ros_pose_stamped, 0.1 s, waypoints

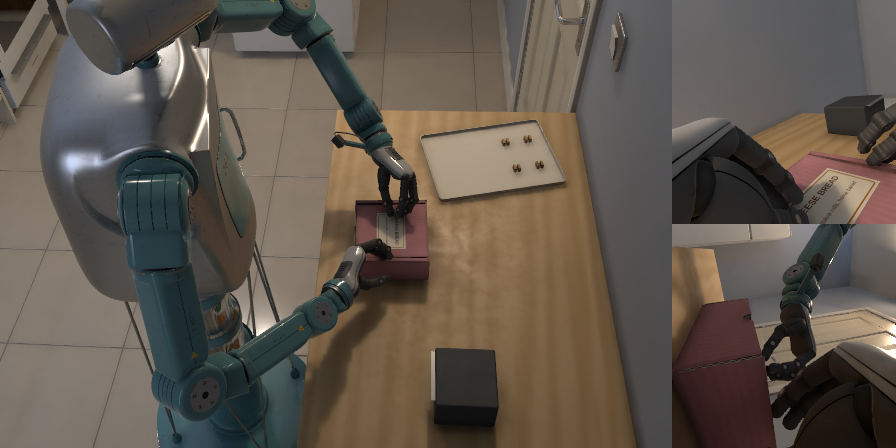R 393 -77 67, 76 28 -59, 12 83 54, 28, tips 15 25 124, 21 68 126, 4 69 125. L 437 57 82, -14 -61 -78, -73 59 -33, 5, tips 15 -37 124, 21 -58 126, 4 -57 125. Base. Camera 260 -1015 1309, 3 65 -76, 99 -11 -5
right_pose: {position: {x: 0.3931, y: -0.0770, z: 0.0667}, orientation: {x: 0.171, y: 0.876, z: 0.232, w: 0.386}}
right_gripper: {position: 0.0281}
right_thumb: {thumb_x: 0.0148, thumb_y: 0.0254, thumb_z: 0.1243}
right_index: {index_x: 0.0209, index_y: 0.0683, index_z: 0.1257}
right_middle: {middle_x: 0.0040, middle_y: 0.0687, middle_z: 0.1254}
left_pose: {position: {x: 0.4371, y: 0.0568, z: 0.0822}, orientation: {x: 0.362, y: -0.872, z: 0.269, w: 0.191}}
left_gripper: {position: 0.0050}
left_thumb: {thumb_x: 0.0149, thumb_y: -0.0374, thumb_z: 0.1242}
left_index: {index_x: 0.0210, index_y: -0.0575, index_z: 0.1256}
left_middle: {middle_x: 0.0042, middle_y: -0.0572, middle_z: 0.1249}
base: {forward: 0.0000, left: 0.0000, turn_left: 0.000}

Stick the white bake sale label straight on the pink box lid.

right_pose: {position: {x: 0.3937, y: -0.0779, z: 0.0646}, orientation: {x: 0.163, y: 0.879, z: 0.226, w: 0.388}}
right_gripper: {position: 0.0288}
right_thumb: {thumb_x: 0.0148, thumb_y: 0.0224, thumb_z: 0.1243}
right_index: {index_x: 0.0219, index_y: 0.0663, index_z: 0.1247}
right_middle: {middle_x: 0.0040, middle_y: 0.0707, middle_z: 0.1254}
left_pose: {position: {x: 0.4377, y: 0.0574, z: 0.0820}, orientation: {x: 0.361, y: -0.872, z: 0.268, w: 0.191}}
left_gripper: {position: 0.0120}
left_thumb: {thumb_x: 0.0129, thumb_y: -0.0304, thumb_z: 0.1250}
left_index: {index_x: 0.0210, index_y: -0.0605, index_z: 0.1256}
left_middle: {middle_x: 0.0042, middle_y: -0.0602, middle_z: 0.1259}
base: {forward: 0.0001, left: 0.0006, turn_left: 0.000}
